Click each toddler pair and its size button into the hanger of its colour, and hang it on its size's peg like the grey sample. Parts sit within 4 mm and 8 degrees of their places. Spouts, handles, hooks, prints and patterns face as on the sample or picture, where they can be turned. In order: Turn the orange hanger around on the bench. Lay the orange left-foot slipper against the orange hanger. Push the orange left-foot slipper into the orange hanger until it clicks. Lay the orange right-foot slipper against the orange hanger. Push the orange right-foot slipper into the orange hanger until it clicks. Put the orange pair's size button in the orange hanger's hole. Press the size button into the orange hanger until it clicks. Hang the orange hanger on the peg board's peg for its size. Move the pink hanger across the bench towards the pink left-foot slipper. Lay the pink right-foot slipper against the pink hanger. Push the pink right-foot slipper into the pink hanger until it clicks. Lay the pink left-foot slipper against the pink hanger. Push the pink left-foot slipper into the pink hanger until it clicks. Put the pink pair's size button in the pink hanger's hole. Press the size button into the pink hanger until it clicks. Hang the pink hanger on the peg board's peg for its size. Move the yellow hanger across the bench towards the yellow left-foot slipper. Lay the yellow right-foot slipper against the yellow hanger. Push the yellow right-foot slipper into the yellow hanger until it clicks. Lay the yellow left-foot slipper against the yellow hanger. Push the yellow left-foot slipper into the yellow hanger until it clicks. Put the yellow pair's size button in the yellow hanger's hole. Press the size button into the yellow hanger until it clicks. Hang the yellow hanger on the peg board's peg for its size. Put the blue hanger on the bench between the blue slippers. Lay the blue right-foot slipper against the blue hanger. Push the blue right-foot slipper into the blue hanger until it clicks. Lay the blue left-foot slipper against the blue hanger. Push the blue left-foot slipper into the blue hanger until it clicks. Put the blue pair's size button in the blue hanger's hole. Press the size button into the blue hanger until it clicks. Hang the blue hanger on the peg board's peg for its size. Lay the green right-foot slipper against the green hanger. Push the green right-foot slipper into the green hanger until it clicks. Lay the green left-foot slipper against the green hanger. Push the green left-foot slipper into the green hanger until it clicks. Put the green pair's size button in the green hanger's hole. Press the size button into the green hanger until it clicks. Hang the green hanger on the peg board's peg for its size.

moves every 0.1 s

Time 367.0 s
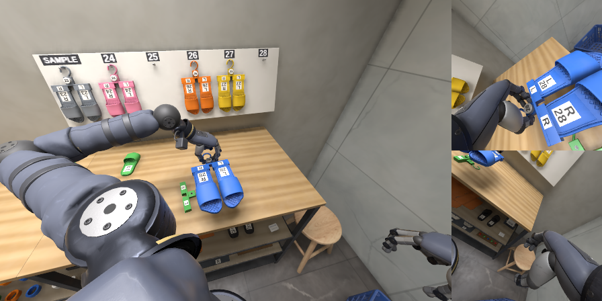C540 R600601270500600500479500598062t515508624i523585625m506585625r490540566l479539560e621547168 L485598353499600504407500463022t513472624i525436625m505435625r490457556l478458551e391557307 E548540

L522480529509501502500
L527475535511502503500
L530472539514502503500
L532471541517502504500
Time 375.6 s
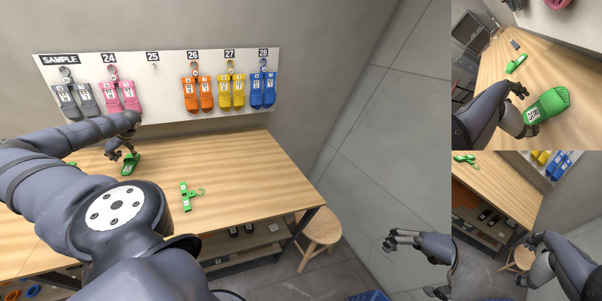C540 R600601269500600500479500598062t515508624i523585625m506585625r490540566l479539560e621547168 L384618376500600501599500514065t515493624i524413625m506413625r490460566l478461559e389553302 E548540

L497501499
hold
hold
L501509499
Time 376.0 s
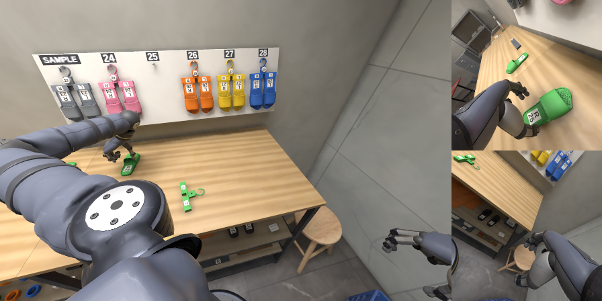C540 R600601269500600500479500598062t515508624i523585625m506585625r490540566l479539560e621547168 L383618376500600500599500515065t515493624i524413625m506413625r490460566l478461559e389553302 E548540

L502518499
L502523499
L501523499500499500500
L500518500
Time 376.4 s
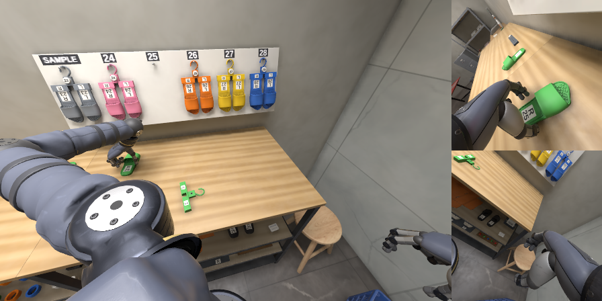C540 R600601269500600500479500598062t515508624i523585625m506585625r490540566l479539560e621547168 L383627375500600500599500515065t515493624i524413625m506413625r490460566l478461559e390554304 E548540

L500512500
L500506500
hold
hold
Lt500495500i500506500m500504500
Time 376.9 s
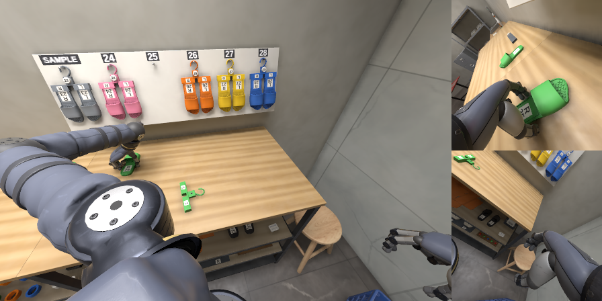C540 R600601269500600500479500598062t515508624i523585625m506585625r490540566l479539560e621547168 L383630375500600500599500516065t515493624i524413625m506413625r490460566l478461559e391555305 E548540

Lt500494500m500505500
Li500506500
Lt500495500i500505500m500504500
Lt500501500i500500501m500504500
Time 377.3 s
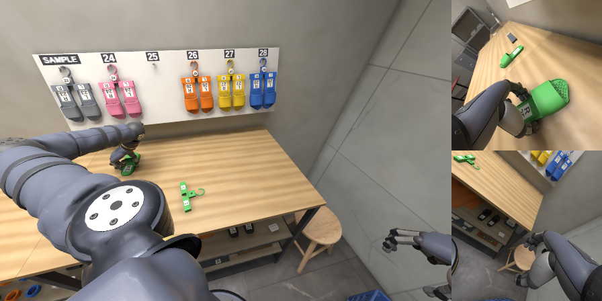C540 R600601269500600500479500598062t515508624i523585625m506585625r490540566l479539560e621547168 L383630375500600500599500515055t515488624i524419625m506419625r490460566l478461559e391555305 E548540

Lt500501500m500504500
Lt500498500i500501500m501500500
Lt501491500i500504500m500501500r500500499l501500499
Lt501486499i499507499m500503499r500500497l501500497
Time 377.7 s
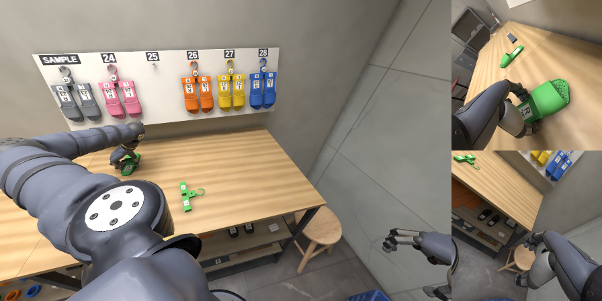C540 R600601269500600500479500598062t515508624i523585625m506585625r490540566l479539560e621547168 L383630375500600500599500515054t515488624i524419625m506420625r490460566l479461559e391555305 E548540

Lt501486498i499507499m500505499
R500500501 L500498499i499508499m500507499r500500497l501500497
R497502509500500501500 L500491499i500508499m500507499r500500497l501499498
R493504518500500502500 L500482500500501500500l501499498e497500494
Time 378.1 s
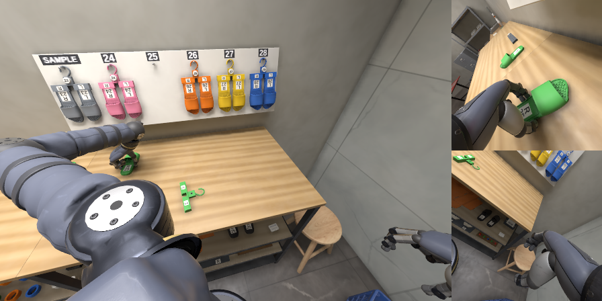C540 R599601271499600500479500598062t515508624i523585625m506585625r490540566l479539560e621547170 L383629375500600500599500515048t515485624i524421625m506422625r490460562l479461555e390554305 E548540

R488507530499500503500 L502471500500504500500t500489499r500500497l500500498e496499489
R485509539499499504500 L507463498500508500500
R482511548499499505500 L524469493500520500500t500487499i499508500m500506499r500499497l500500498
R480513553498499507500 L542480488500531500500
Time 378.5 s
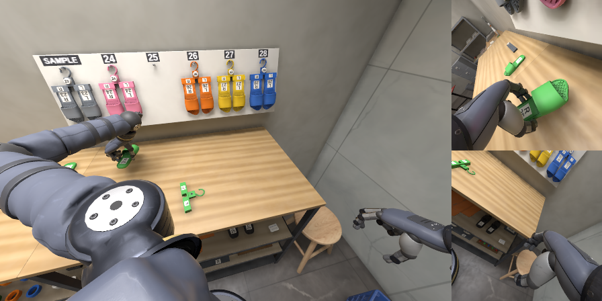C540 R593606287493600498479500598062t515508624i523585625m506585625r490540566l479539560e624548188 L388616374500600500600500500046t515483624i524422625m506423625r490460559l479461553e388553298 E548540

R479513556498499508500e494509562 L549488486500537500500
R479513557499499508500 L548492487500538500500m500506499r499499498l500499499
R478513557499499507500 L545494488500538500500
R479512555499499507500 L542494488499538500500
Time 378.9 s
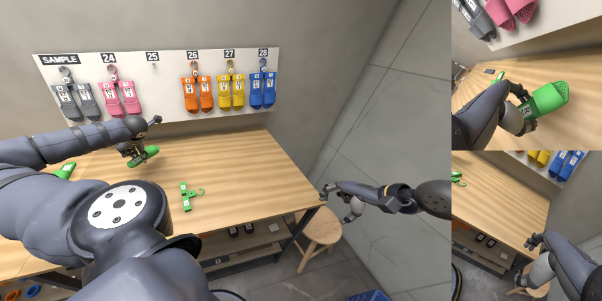C540 R584610309482598495477501597062t515508624i523585625m506585625r490540566l479539560e619554215 L406611369499600500588501453044t515482624i524424626m506424625r490459557l479460552e385549288 E548540

R481511548500500506500e480516547 L541494488499538499500i500506499r500498499l500499499e495497476
R485509539500500505500e480512538 L540494488500539499500e497499477
R489506529 L539495488500539499500e498497480
R493504519500500501500 L538495489500538499500e499496484
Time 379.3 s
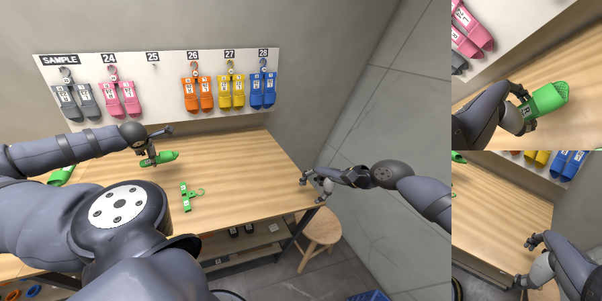C540 R576615328474596493476501597062t515508624i523585625m506585625r490540566l479539560e611560232 L424609364499600500547500412043t514482624i524424626m507425625r490457556l478459551e384548279 E548540

R497502510 L538495489500538499500e501495489
L539495489500538499500e501494493
L539494489500538499500e502493499
L540494489500538499500t502487498i499508499m499507499e502492505
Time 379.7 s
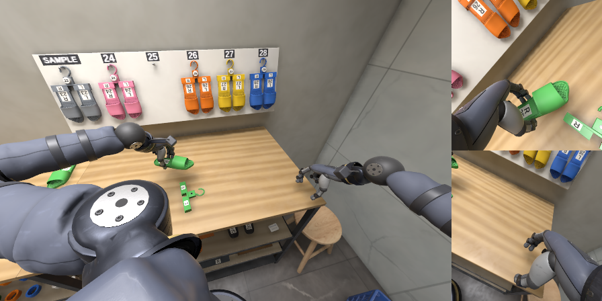C540 R575615332474596493476500597062t515508624i523585625m506585625r490540566l479539560e609560235 L443606358499600500485500401042t514482624i524425625m507425625r490457556l478459551e384545276 E548540

L541494489499538499500e502492512
L543494489499539499500e502497519
L545494488500538499500e503503525
L546494488500537499500e504507532
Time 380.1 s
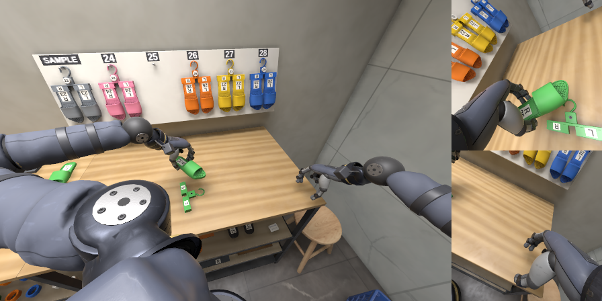C540 R575615332474596493476500597062t515508624i523585625m506585625r490540566l479539560e609560235 L459604354499600500439499421041t515482624i524425625m506426625r490457556l478459551e385543284 E548540

L544494488499532499500e506509536
L540494489499527499500
L531495492499519499500
L521496494500512499500
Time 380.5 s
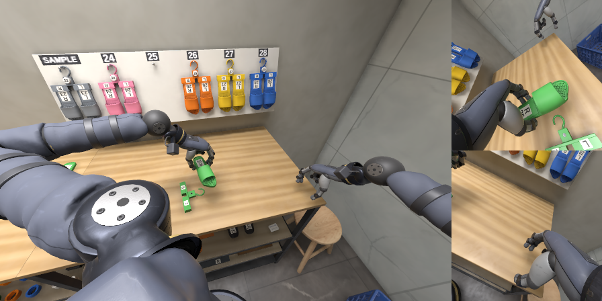C540 R575615332474596493476500597062t515508624i523585625m506585625r490540566l479539560e609560234 L478601348500600500409500458041t515482624i524426625m506426625r490457556l478459551e388546298 E548540

L510498496
L503499499500502500500
L500500500
hold
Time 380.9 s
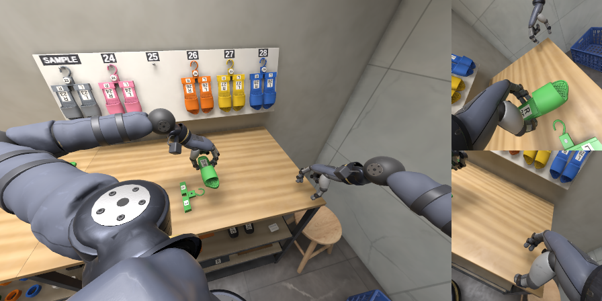C540 R575615332474596493476500597062t515508624i523585625m506585625r490540566l479539560e609560235 L481601347500600500407500464041t515482624i524426625m506426625r490457556l478459551e389547301 E548540

hold
B500500493
Lt500487498i500506499m500505499 B500500480
R501500499 B500500464
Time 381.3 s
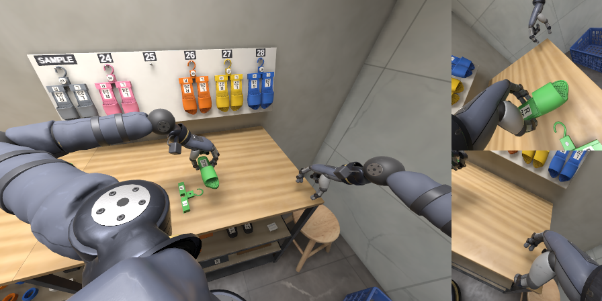C540 R575615332474596493476501597062t515508624i523585625m506585625r490540566l479539560e609560234 L481601347500600500407500463041t515482624i524426625m506426625r490457556l478459551e390547301 E548540

L502499500 B500500452
R503500499 B500500442
L502500499 B500500434
L501500499 B500500428
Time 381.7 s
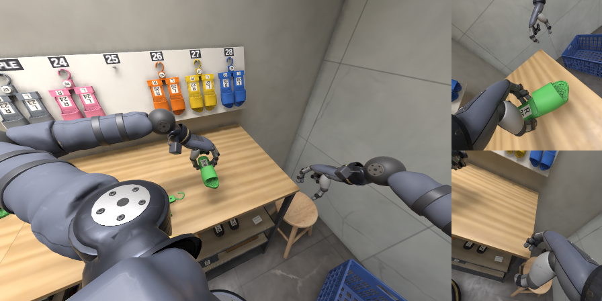C540 R575615332474596493476500597062t515508624i523585625m506585625r490540566l479539560e609560234 L481601347500600500407500463041t515482624i524426625m506426625r490457556l478459551e389547301 E548540

B500500426
R500500499 B500500427
B500500431
B500500438
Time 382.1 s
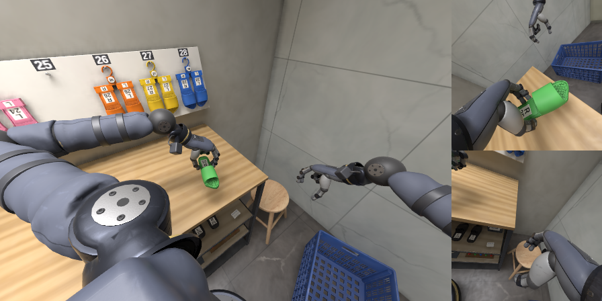C540 R575615332474596493476500597062t515508624i523585625m506585625r490540566l479539560e609560234 L481601347500600500407500463041t515482624i524426625m506426625r490457556l478459551e389547301 E548540

B500500447
B500500458
L499500500 B500500471
R499500501 L498500500 B500500485
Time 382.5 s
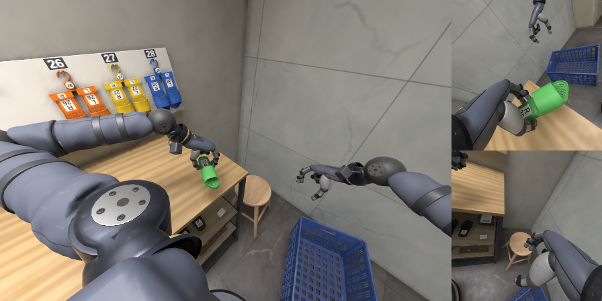C540 R575615332474596493476500597062t515508624i523585625m506585625r490540566l479539560e609560234 L481601347500600500407500463041t515482624i524426625m506426625r490457556l478459551e389547302 E548540

R498499501 B497500496
B488500501
R498499500 B476500501
L497498497 B464500501
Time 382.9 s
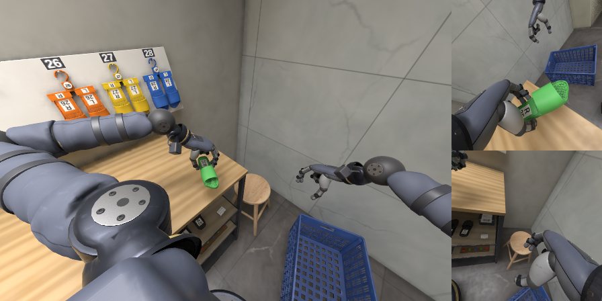C540 R574616332473596493476501597062t515508624i523585625m506585625r490540566l479539560e607560232 L481601347499600500407499463041t515481624i524426625m506426625r490457556l478459551e387547299 E548540

R497497496501500500500 B454500501
R498498497 B446500500
B440500500
B437500500
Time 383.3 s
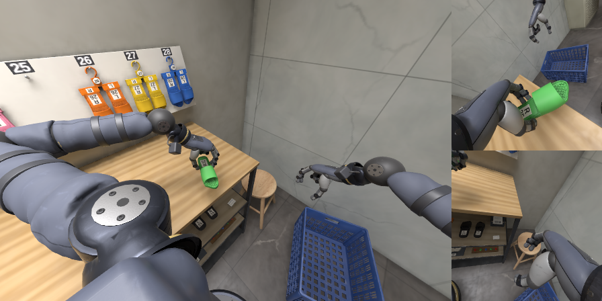C540 R575616332473596493476500597062t515508624i523585625m506585625r490540566l479539560e609561234 L481601347500600500407500463041t515482624i524426625m506426625r490457556l478459551e389547301 E548540

B435500500
B436500500
B439500500
B445500500
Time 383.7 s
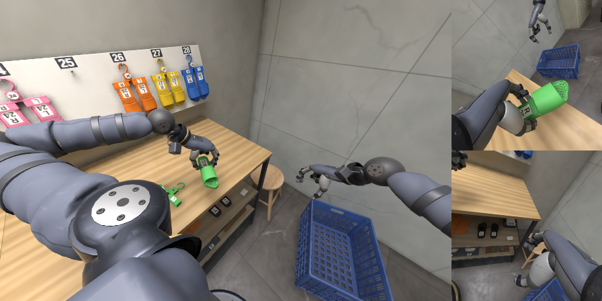C540 R575615332473596494476500597062t515508624i523585625m506585625r490540566l479539560e610561235 L481601347500600500407500463041t515482624i524426625m506426625r490457556l478459551e390547301 E548540

Lt502487498i499506499 B453500500
B463500500
B474500500
B485500500
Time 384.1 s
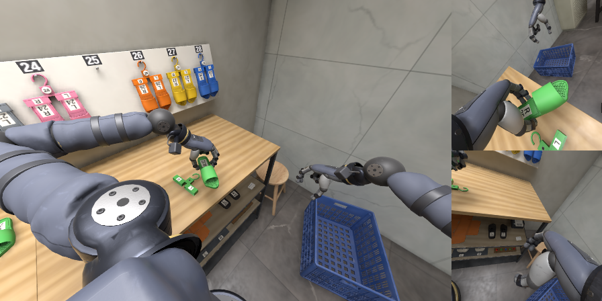C540 R575615332474596494476500597062t515508624i523585625m506585625r490540566l479539560e610561235 L481601348500600500407500463041t515481624i524426625m506426625r490457556l478459551e390547302 E548540

B495500502
B500500508
B501500519
R499500501 B500500532
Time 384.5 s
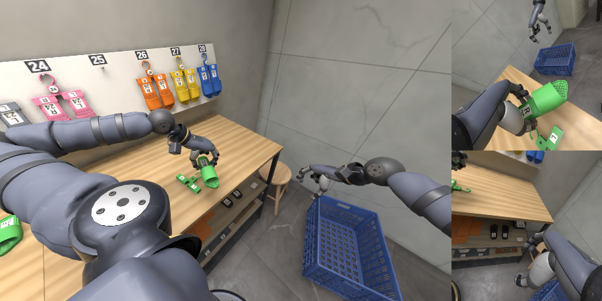C540 R575616332473596494476500597062t515508624i523585625m506585625r490540566l479539560e608561234 L481601347500600500407500463041t515481624i524426625m506426625r490457556l478459551e388547301 E548540

B500500543
L497500499 B500500551
R499500500 B500500559
L500500500500499500500 B500500566
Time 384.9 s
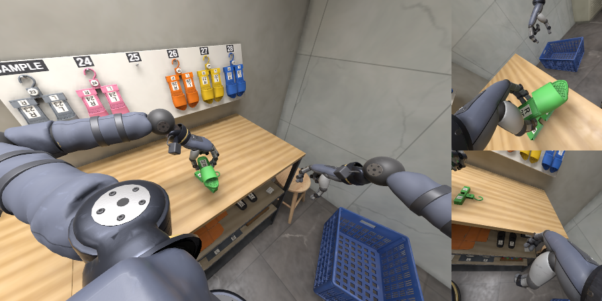C540 R575615332473596494476500597062t515508624i523585625m506585625r490540566l479539560e609561234 L481601347500600500407500463041t515481624i524426625m506426625r490457556l478459551e389547301 E548540

B500500571
R499499500 B500500575
B500500578
B500500579
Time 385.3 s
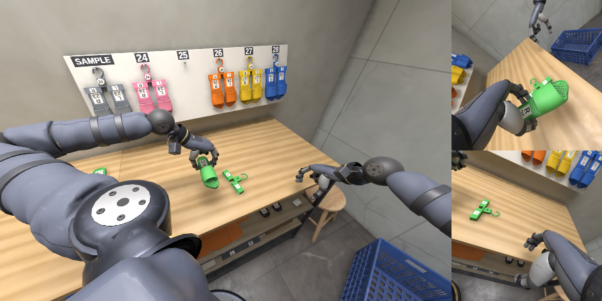C540 R574615332473596493476500597062t515508624i523585625m506585625r490540566l479539560e609561235 L481601347500600500407500462041t515481624i524426625m506426625r490457556l478459551e389547300 E548540

R500500500 B500500578
B500500576
B500500573
B500500567
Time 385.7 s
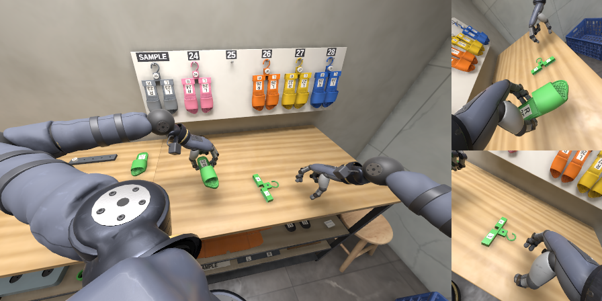C540 R574615332473596493476500597062t515508624i523585625m506585625r490540566l479539560e608561238 L481601347500600500407500462041t515481624i524426625m506426625r490457556l478459551e387547298 E548540

B500500560
B500500552
R501500499 Lt500487498 B500500543
B500500533
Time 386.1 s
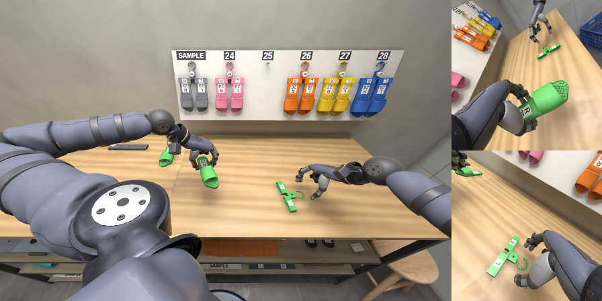C540 R574615332473596493476500597062t515508624i523585625m506585625r490540566l479539560e609561235 L481601347500600500407500462041t515481624i524426625m506426625r490457556l478459551e389547300 E548540

R501500499 L501499500 B500500522
B500500511
R502500499 L502500500500501500500
hold
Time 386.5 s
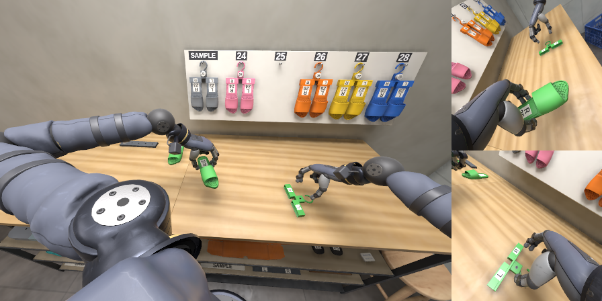C540 R575615332474596493476500597062t515508624i523585625m506585625r490540566l479539560e609561234 L481601347500600500407500463040t515481624i524426625m506426625r490457556l478459551e389547301 E548540

hold
hold
L501500500500501500500
L509502499500505500500
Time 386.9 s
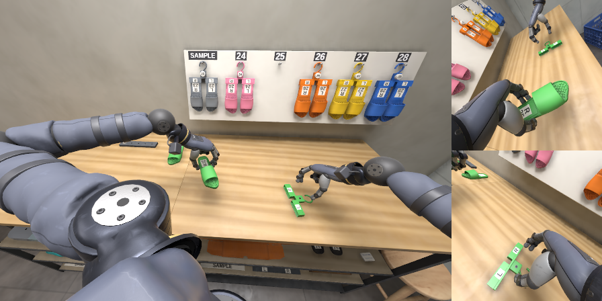C540 R575615332473596494476500597062t515508624i523585625m506585625r490540566l479539560e609561234 L481601347500600500407500464040t515481624i524426625m506426625r490457556l478459551e389547301 E548540

L518504498500510500500
L527507497500517500500
L533509496500523500500
L538510495500529500500
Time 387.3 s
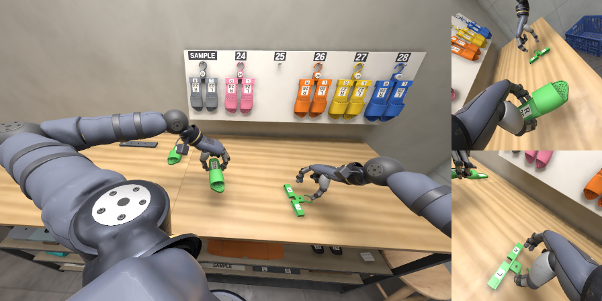C540 R575615332473596494476500597062t515508624i523585625m506585625r490540566l479539560e609561234 L492604346500600500401500487040t515481624i524426625m506426625r490457556l478459551e395549314 E548540

L540511495500534500500
L539510495500535500500
L538509496500535500500
L537509496500536500500
